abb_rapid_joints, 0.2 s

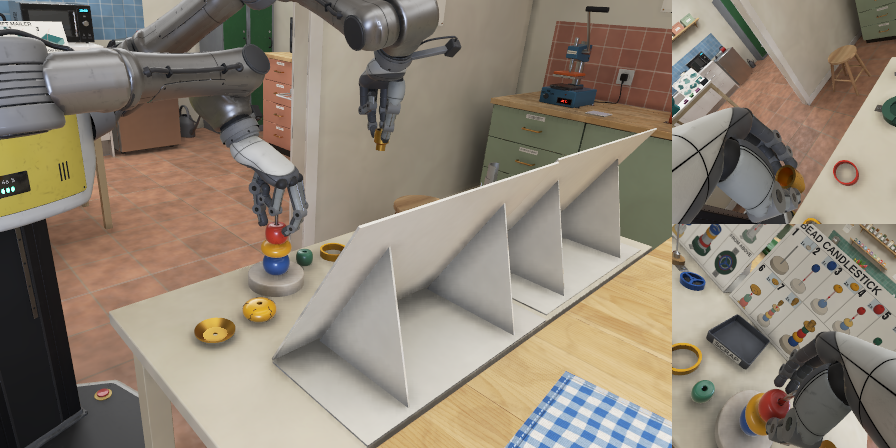R joints 104 20 -76 86 -112 86 -92, 575 156 119, 0 0 -100, 100 1 0, 37, tips 14 22 134, 26 75 135, 6 75 135, -11 46 60. L joints 128 45 -137 70 132 -107 157, 652 375 249, 1 0 -100, 72 -69 0, 20, tips 15 -28 134, 27 -64 136, 7 -65 134, -11 -47 60. Torso joints 636. Base. Camera 1055 -493 473, -45 80 -40, 86 51 5
T_ROB_R: MoveAbsJ [104.5,20.5,-76.0,85.8,-112.4,86.2,-92.1], vmax, fine, tool0;
T_ROB_R: g_MoveTo 36.8;
T_ROB_R: Set_thumb [13.9,22.1,133.7];
T_ROB_R: Set_index [25.8,74.9,135.3];
T_ROB_R: Set_middle [6.0,75.4,135.5];
T_ROB_R: Set_ring [-10.8,46.3,60.0];
T_ROB_L: MoveAbsJ [127.8,45.4,-137.0,70.3,131.9,-107.1,157.1], vmax, fine, tool0;
T_ROB_L: g_MoveTo 19.9;
T_ROB_L: Set_thumb [14.9,-28.2,133.8];
T_ROB_L: Set_index [26.5,-64.0,135.8];
T_ROB_L: Set_middle [6.9,-64.6,134.5];
T_ROB_L: Set_ring [-10.7,-46.8,60.2];
Set_torso [636.4];
Set_base [0.0,0.0,0.0];

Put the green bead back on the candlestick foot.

T_ROB_R: MoveAbsJ [106.6,18.6,-74.9,82.2,-110.9,87.1,-93.8], vmax, fine, tool0;
T_ROB_R: g_MoveTo 53.4;
T_ROB_R: Set_thumb [12.9,13.1,133.7];
T_ROB_R: Set_index [25.8,85.9,135.3];
T_ROB_R: Set_middle [6.0,86.4,135.5];
T_ROB_R: Set_ring [-10.8,45.3,66.0];
T_ROB_L: MoveAbsJ [127.8,45.5,-137.0,70.3,131.9,-107.0,157.1], vmax, fine, tool0;
T_ROB_L: g_MoveTo 5.1;
T_ROB_L: Set_thumb [9.9,-42.2,129.7];
T_ROB_L: Set_index [24.4,-56.5,133.0];
T_ROB_L: Set_middle [6.4,-59.8,132.2];
T_ROB_L: Set_ring [-10.7,-46.1,60.6];
Set_base [0.1,-0.1,0.0];
